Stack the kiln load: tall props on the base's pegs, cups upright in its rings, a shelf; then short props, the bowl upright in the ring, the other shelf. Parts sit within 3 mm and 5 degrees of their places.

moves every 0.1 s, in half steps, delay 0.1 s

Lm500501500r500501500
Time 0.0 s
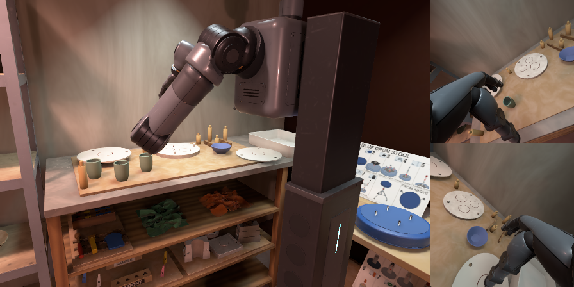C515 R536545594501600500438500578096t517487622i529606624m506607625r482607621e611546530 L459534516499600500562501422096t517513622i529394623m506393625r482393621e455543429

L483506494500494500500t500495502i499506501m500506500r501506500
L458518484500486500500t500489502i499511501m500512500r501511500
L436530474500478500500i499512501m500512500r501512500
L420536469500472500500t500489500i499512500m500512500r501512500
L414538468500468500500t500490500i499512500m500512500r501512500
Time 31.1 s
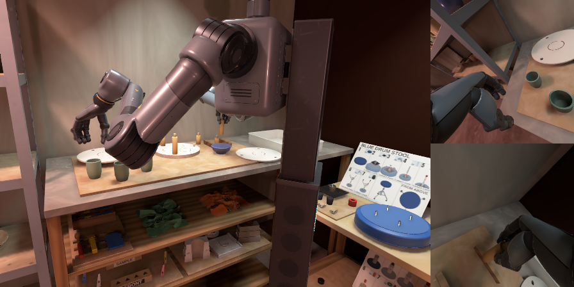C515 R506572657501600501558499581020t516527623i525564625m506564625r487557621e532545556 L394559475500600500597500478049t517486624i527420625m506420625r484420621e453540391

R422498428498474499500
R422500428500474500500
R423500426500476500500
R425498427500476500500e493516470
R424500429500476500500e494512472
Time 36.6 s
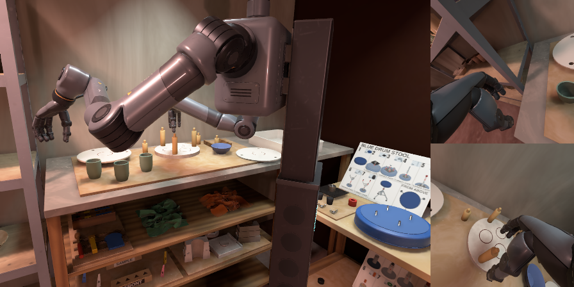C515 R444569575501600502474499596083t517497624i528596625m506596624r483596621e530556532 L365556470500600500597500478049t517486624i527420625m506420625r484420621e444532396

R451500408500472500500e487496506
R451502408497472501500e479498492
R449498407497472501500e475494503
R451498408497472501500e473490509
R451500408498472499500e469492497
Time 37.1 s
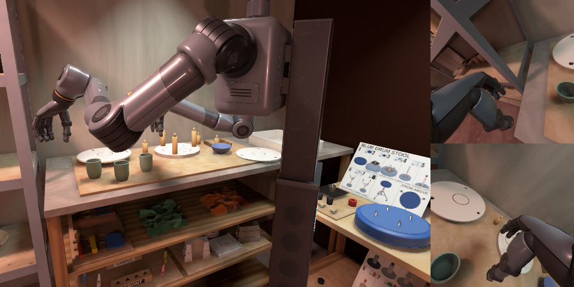C515 R430569550501600502449499586083t517497624i528596625m506596624r483596621e525555533 L365556470500600500597500478049t517486624i527420625m506420625r484420621e444532396

R449500407498472499500e463486503
R450500406499472502500e460484508
R452500407499472502500e457480513
R451500408498472499500e452478505
R451502408498472499500e447472505 L500498500
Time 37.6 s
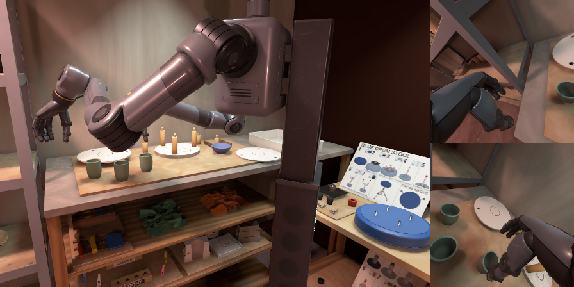C515 R416569524501600502428499569083t517497624i528596625m506596624r483596621e513550534 L365556470500600500597500478049t517486624i527420625m506420625r484420621e444532396

R455514413497476501500e452474501
R462536429497480501500e465476507
R472554450499484502500e478484505
R486558477499492502500e497498501
R495548492e506506499
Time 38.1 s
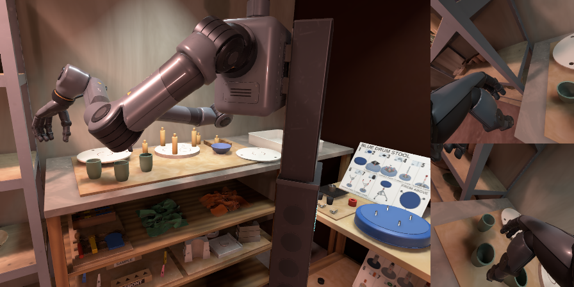C515 R406578505502600502416500554083t517497624i528596625m506596624r483596621e504545535 L364556470500600500597500478049t517486624i527420625m506420625r484420621e444532396

R500526500e506504499
hold
hold
hold
R497528501t500504500i500495500m500496500r500497500
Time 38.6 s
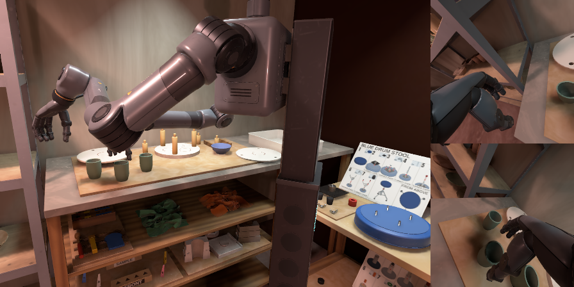C515 R406583505501600501416500554083t517497624i528596625m506596624r483596621e505545535 L365556470500600500597500478049t517486624i527420625m506420625r484420621e444532396

R496554502500498500500t500510500i499490500m500490500r501491500
R499556502t500512500i499487500m500488500r501488500
R499546502t500511500i499488500m500488500r501489500
R500526500t500511500i499493500m500489500r501488500
Rt500503500i500495500m500495500r500495500
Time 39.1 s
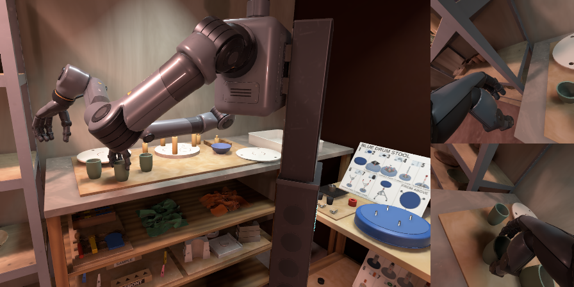C515 R405595505501600501416501554052t517511624i527580625m506581625r484581621e506547533 L364556470500600500597500478049t517486624i527420625m506420625r484420621e444532396

R500500500t500498500i500499500m500501500r500495500
Rt501512499i499493499m500496499r500496500
Rt502529495i499485498m500492498
Rt503538490i498479496m500489497
Rt503535491
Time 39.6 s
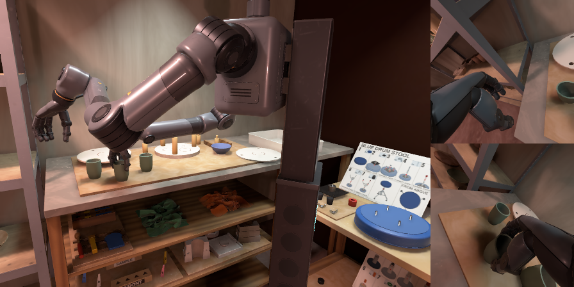C515 R405595505501600501416500554048t517515624i526578624m506580624r485575621e506547533 L365556470500600500597500478049t517486624i527420625m506420625r484420621e444532396

Ri498477495m500485497r500496500
Rt504530493i498479496m500486497
Rt503525495i499483497m500488498
Rt503521496i499486498m500491499
Rt503516498i499489499m500492499
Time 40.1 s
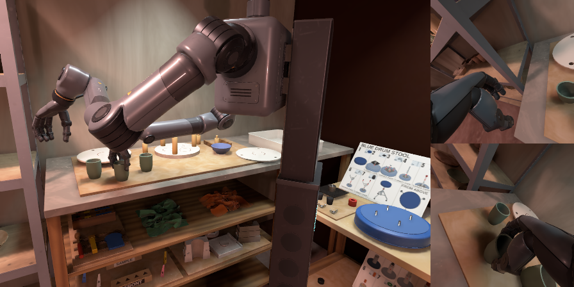C515 R405595505501600501416500554048t516515624i526578625m506580625r485571621e506547533 L365556470500600500597500478049t517486624i527420625m506420625r484420621e444532396

Rt503513498i499490499m500493499
Rt502512499i499491499
hold
Rt501515498i499490499m500493499
Rt501518497i499489498
Rt501519497
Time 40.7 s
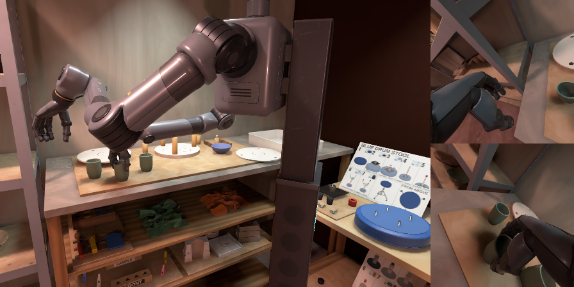C515 R405595505501600501416500554049t517513624i526577625m506579625r485571621e506547533 L365556470500600500597500478049t517486624i527420625m506420625r484420621e444532396

R500494500
R500466500
R502432501
R503406502e488486516
R505396508500502500500e482484517
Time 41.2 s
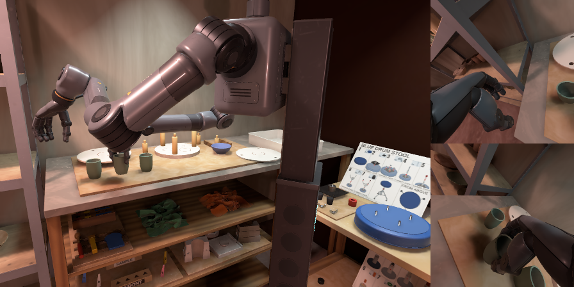C515 R405585506501600501416500554049t516513623i526577625m506579625r485571621e506546534 L364556470500600500597500478049t517486624i527420625m506420625r484420621e444532396

R509400527500508500500e488486519
R517412548500512500500
R526440575500518500500
R533468594500524500500
R536488605501528498500t503518498
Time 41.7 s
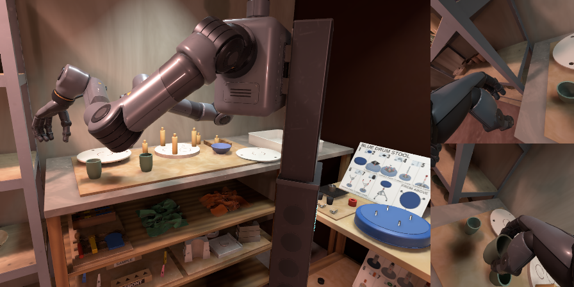C515 R410564519500600501422500563049t516513623i526577625m506579625r485571621e505543540 L364556470500600500597500478049t517486624i527420625m506420625r484420621e444532396

R536496605501528498500e537502535
R535500602500526500500e539500536
R535500602500526500500e539500532
R537500603503526499500e535500527
R537500603503526499500e534498526
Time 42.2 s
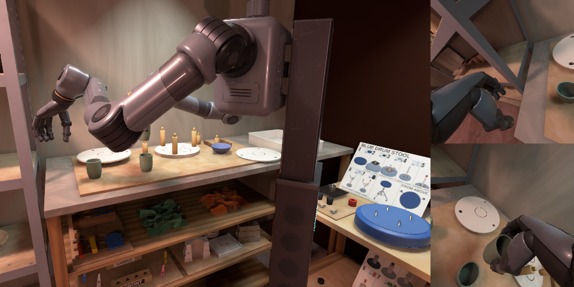C515 R420562547500600500441500581049t517513624i526577625m506579625r485571621e516544549 L364556470500600500597500478049t517486624i527420625m506420625r484420621e444532396

R536500605500528500500e532496525
R534500604500528500500e527494524
R535500602501526498500e524492522
R537498603501526498500e522490521
R535498602502526501500e520490522
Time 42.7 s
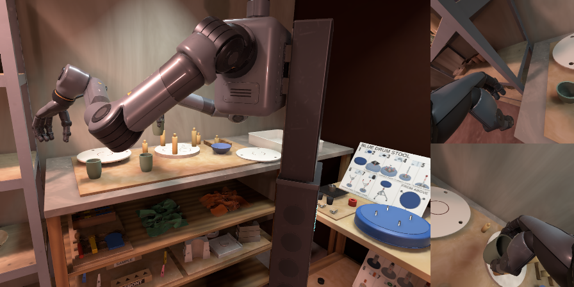C515 R430563576501600500463500593049t517513624i526577625m506579625r485571621e524543556 L364556470500600500597500478049t517486624i527420625m506420625r484420621e444532396

R537500603502528501500e515488521
R537500603500528500500
R534500604500526500500t501518498m500493498
R534504604503526499500
R533514598503526499500
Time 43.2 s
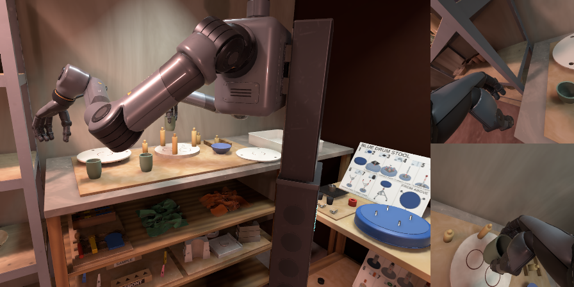C515 R440563605501600500488500599049t517513624i526577625m506579625r485571621e528540561 L365556470500600500597500478049t517486624i527420625m506420625r484420621e444532396

R530540585502522501500
R524566567502518501500e504496505
R516582543e504504498
R506582518501504498500e501510491
R500570500e497510489
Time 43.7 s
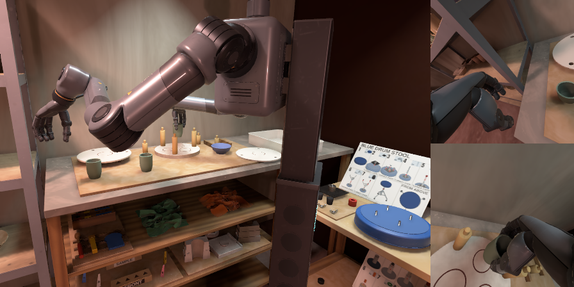C515 R447578623501600501504499600049t517513624i526577625m506579625r485571621e528538563 L365556470500600500597500478049t517486624i527420625m506420625r484420621e444532396

R498550496502500501500
R499526497
R501508498
hold
hold
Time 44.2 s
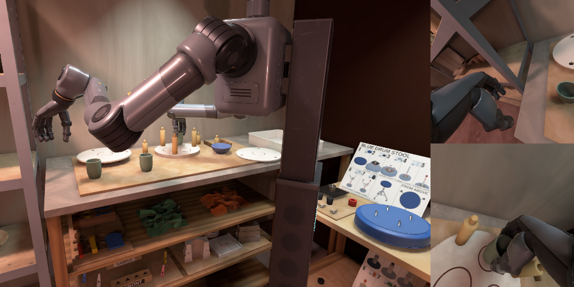C515 R447588623501600501505499600049t517513624i526577625m506579625r485571621e528540561 L365556470500600500597500478049t517486624i527420625m506420625r484420621e444532396

R501500498
R503502499497500501500
R504506500496500500500
R504508500
R503508499
R501510498
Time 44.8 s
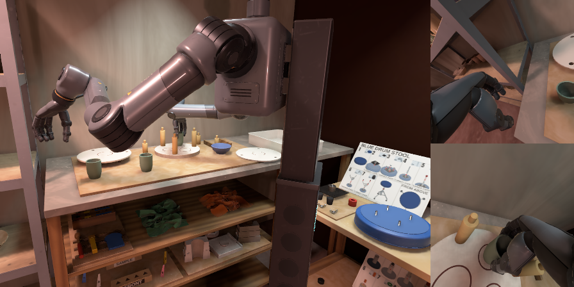C515 R447589623501600499504501600049t517513624i526577625m506579625r485571621e528540561 L365556470500600500597500478049t517486624i527420625m506420625r484420621e444532396

R501510498
R500498500
hold
hold
hold
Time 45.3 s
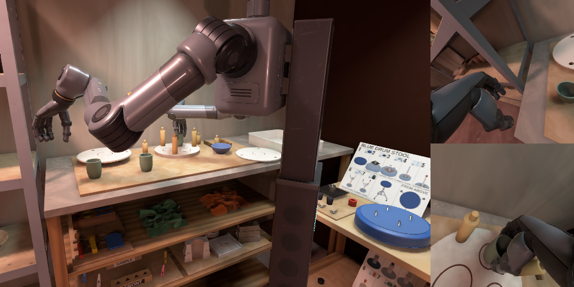C515 R447590623501600499504501600049t517513624i526577625m506578624r485571621e528540560 L365556470500600500597500478049t517486624i527420625m506420625r484420621e444532396

hold
hold
Ri499490499
Rt501509499i500495499m500497499
Rt500499500i500500499m500500501
R501498498i500501500m500501500r500501500
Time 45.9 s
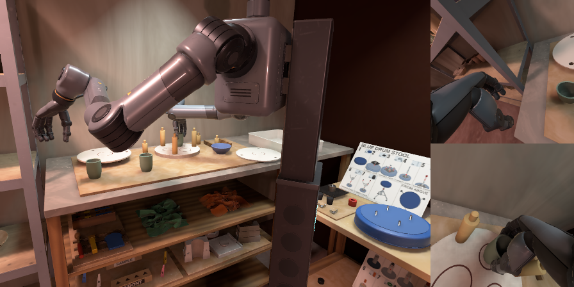C515 R447590623501600499505501600050t517512624i526578624m506579625r485571621e528540560 L365556470500600500597500478049t517486624i527420625m506420625r484420621e444532396

Rt500499500i500501500m500502500r500502500
Rt500499500i500502501m500502500r500503500
Rt500497500i500503500m500503500r500504500
Rt500492500i501509500m500508500r499513500
R500494500t500491500i501512500m500511500r498518500
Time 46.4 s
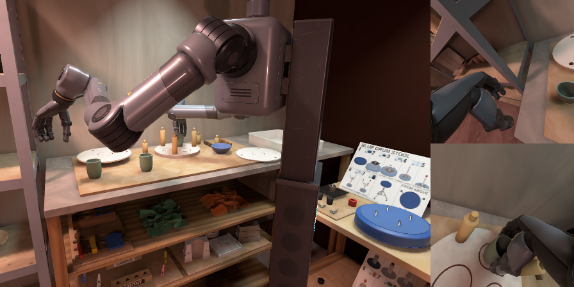C515 R447590623501600499505501600060t517507624i527583625m506584625r485578621e528540560 L365556470500600500597500478049t517486624i527420625m506420625r484420621e444532396

R497464493500498500500
R490436482500496500500
R474438455500488500500t500499500
R457456429500482500500
R446478412500478500500
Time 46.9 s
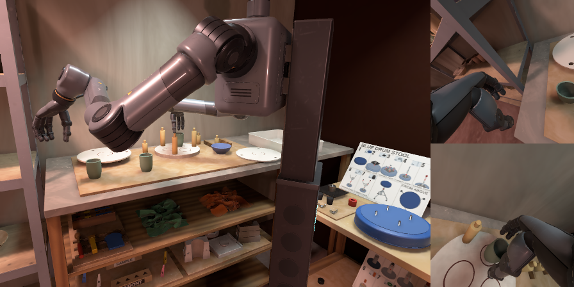C515 R443578616501600500498500600075t516501624i528592625m506592625r483592621e528540561 L365556470500600500597500478049t517486624i527420625m506420625r484420621e444532396

R441494409500476500500e481506486
R441500409500476500500
R444502409498476499500
R445502407498474499500
R444500409500474500500
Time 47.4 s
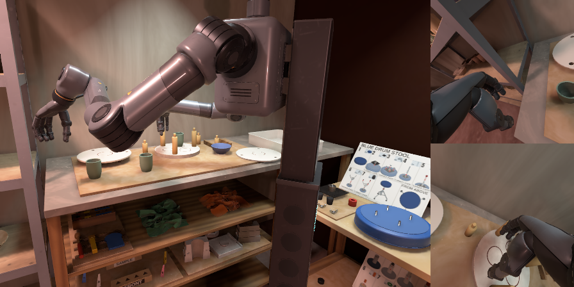C515 R427577591502600500476501597075t516501624i528592625m506592625r483592621e522542556 L365556470500600500597500478049t517486624i527420625m506420625r484420621e444532396

R442502407499476502500
R442502407499476502500e465498481
R444502409500476500500
R443500410500476500500
R444500409499476502500
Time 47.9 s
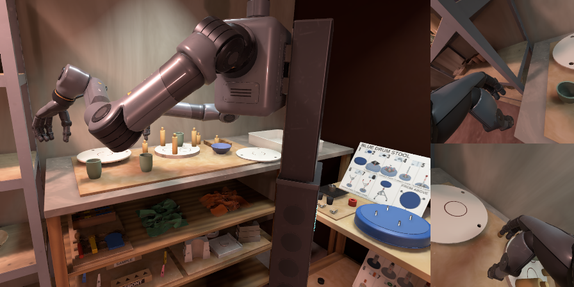C515 R411578566502600500454501589075t516501624i528592625m506592625r483592621e513542550 L365556470500600500597500478049t517486624i527420625m506420625r484420621e444532396

R443500406499476502500
R442500407500476500500
R442500407500476500500
R444502409499474502500e456482468
R444502409499474502500e454472479
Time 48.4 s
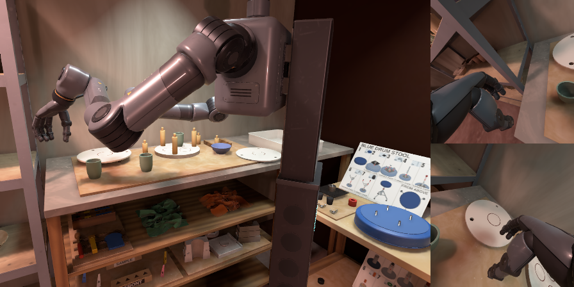C515 R395578540502600501435501576075t516501624i528592625m506592625r483592621e500540540 L364556470500600500597500478049t517486624i527420625m506420625r484420621e444532396

R444500409500476500500e450464478
R446500410500476500500e451466465
R448502413499478502500
R453506421499480502500
R468520445499486502500
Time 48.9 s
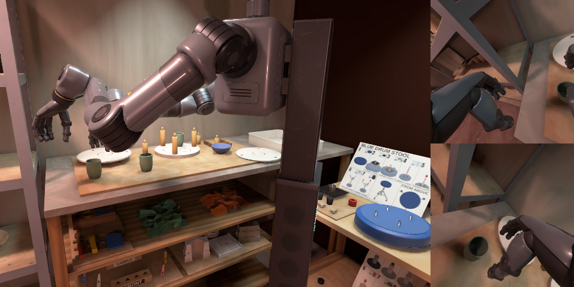C515 R380579516502600501419501559075t516501624i528592625m506592625r483592621e487531530 L364556470500600500597500478049t517486624i527420625m506420625r484420621e444532396

R483532471499492502500
R493524489
hold
hold
hold
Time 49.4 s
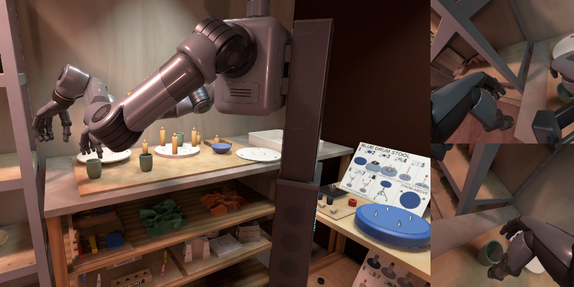C515 R376583510501600501416500555075t516501624i528592625m506592625r483592621e483529523 L365556470500600500597500478049t517486624i527420625m506420625r484420621e444532396

R496526502t500502500i500498500m500497500r500498500
R492552505t500507500i499492500m500492500r501492500
R493556503t500511500i499488500m500488500r501489500e492492483
R497544501t500511500i499489500m500488500r501489500e494492491
R501526503t500510500i500496500m500495500r500495500e498496496
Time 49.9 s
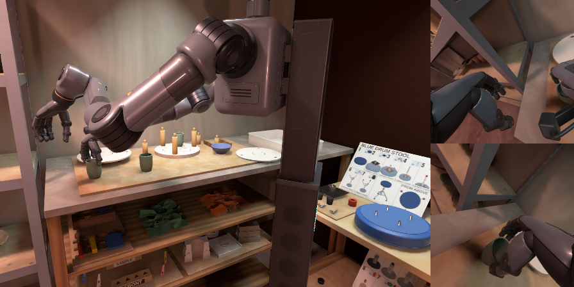C515 R375593511501600501416501555057t517509624i527582625m506583625r484583621e482528520 L364556470500600500597500478049t517486624i527420625m506420625r484420621e444532396

Rt500497500i500495500m500495500r500495500e500498500
Rt501511499i499493499m500496499r500495500
Rt502526496i499485498m500491498
Rt503539490i499481496m500490497
Rt503536491
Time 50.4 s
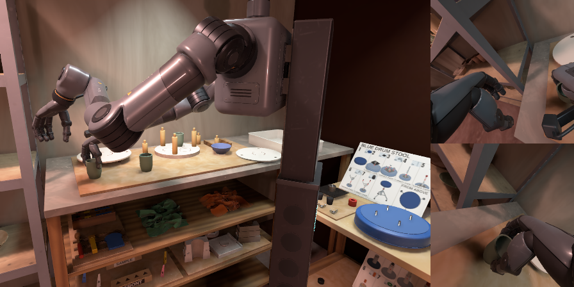C515 R375595511501600501416500555048t516513624i526577625m506579625r485575621e481527519 L365556470500600500597500478049t517486624i527420625m506420625r484420621e444532396

Ri498480496m500486497r500496500
Rt504529493i499481496m500486497
Rt504524495i499484497m500489498r500496500
Rt503519497i499487498m500490498
Rt503515498i499490499m500492499
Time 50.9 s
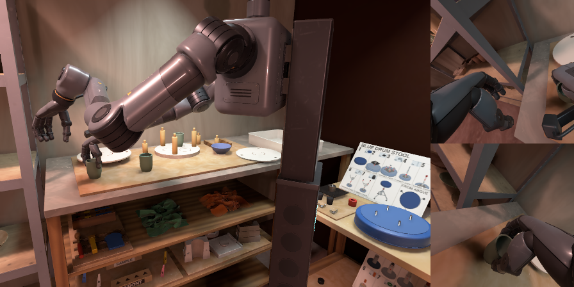C515 R375595511501600501416500555048t516514623i526577625m506579625r485570621e481527519 L364556470500600500597500478049t517486624i527420625m506420625r484420621e444532396

Rt502513499i499491499m500493499
Rt502512499i499492499
hold
Rt501515499i499491499m500493499
Rt501517498i499490499m500492499
R500496500500498500500t501518497
R502470504m500492498
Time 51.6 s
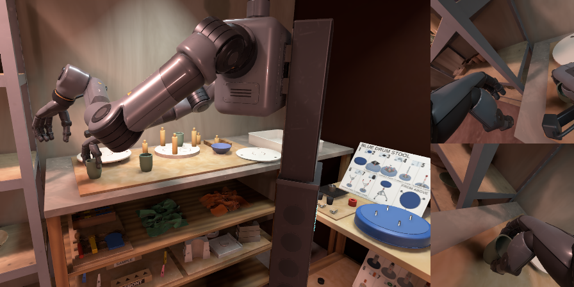C515 R375595511501600501416500555049t517513624i526577625m506579625r485570621e481527519 L365556470500600500597500478049t517486624i527420625m506420625r484420621e444532396

R507442511500496500500t502517498
R523434535500490500500
R538442559500482500500t501515498i499491498m500493498
R551466577498476499500
R555488586498472499500
